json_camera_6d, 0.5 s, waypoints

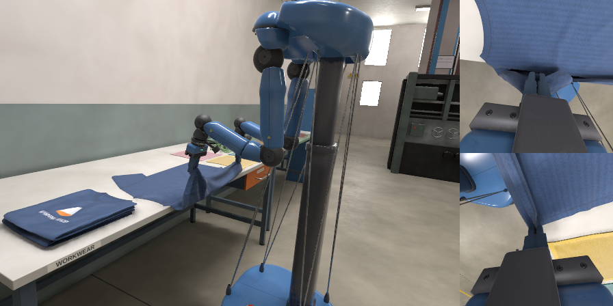R 51 44 1708, -5 98 19, -82 -15 55, 3. L -169 76 1270, -25 92 29, 52 -13 85, 7. Base. Camera 1266, 7 -98 -20
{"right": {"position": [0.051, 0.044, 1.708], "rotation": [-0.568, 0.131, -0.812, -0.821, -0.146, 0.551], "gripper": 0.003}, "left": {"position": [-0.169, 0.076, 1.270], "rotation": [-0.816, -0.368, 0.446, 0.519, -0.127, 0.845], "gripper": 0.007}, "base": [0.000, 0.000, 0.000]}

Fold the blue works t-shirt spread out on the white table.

{"right": {"position": [0.017, 0.063, 1.727], "rotation": [-0.811, 0.105, -0.575, -0.584, -0.128, 0.801], "gripper": 0.002}, "left": {"position": [-0.219, 0.110, 1.299], "rotation": [-0.807, -0.397, 0.436, 0.518, -0.123, 0.846], "gripper": 0.005}, "base": [0.000, 0.000, 0.000]}
